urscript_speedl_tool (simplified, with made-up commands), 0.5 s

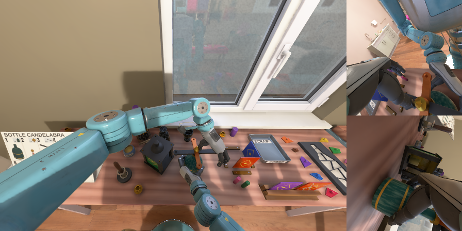R 99 585 259, 43 43 79, -88 0 48, 86, tips 15 -5 124, 21 96 126, 4 96 125. L 152 457 233, 0 100 -1, -73 0 68, 79, tips 11 0 124, 21 -94 126, 4 -94 125. Base. Head 0 44. Camera 648, 0 69 72, 100 0 0

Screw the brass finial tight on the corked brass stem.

right: speedl(in_tool([0.000, 0.000, 0.000, 0.00, 0.00, 0.00]), a=5)
right: rq_move(67)
right: set_thumb([0.000, 0.000, 0.000])
right: set_index([0.000, 0.000, 0.000])
right: set_middle([0.000, 0.000, 0.000])
left: speedl(in_tool([0.029, 0.000, -0.001, 0.00, 0.00, 0.00]), a=5)
left: rq_move(46)
left: set_thumb([0.008, 0.000, 0.000])
left: set_index([0.000, 0.000, 0.000])
left: set_middle([0.000, 0.000, 0.000])
set_base([0.000, 0.000, 0.000])
set_head([0.00, 0.00])
